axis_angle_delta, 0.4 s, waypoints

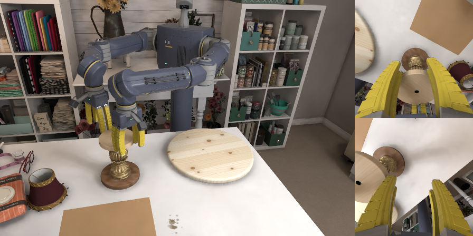R 744 13 187, 0 0 -100, -26 -97 0, 80. L 796 210 187, 0 0 -100, 97 -25 0, 61. Camera 1356 701 710, -77 -42 -48, -49 87 4

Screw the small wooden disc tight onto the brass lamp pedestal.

right position: -0.8 -3.0 2.9; rotation: -0.86 0.48 0.15 0.2
left position: 0.3 1.2 2.9; rotation: -0.01 0.01 1.00 10.5; gripper: 6.5
